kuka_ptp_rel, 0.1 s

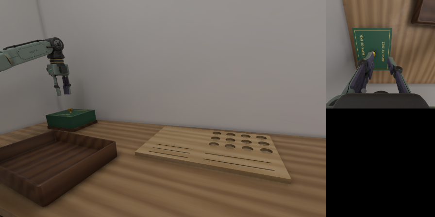R joints -31 109 80 46 -97 -110 92, 866 72 215, 0 0 -100, -94 35 0, 36. Torso joints 612. Base. Camera 8 -529 293, 97 6 -23, 4 -100 -6

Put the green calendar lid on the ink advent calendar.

PTP_REL {A1 -0.16, A2 -0.03, A3 -0.07, A4 0.25, A5 -0.04, A6 0.00, A7 -0.10}
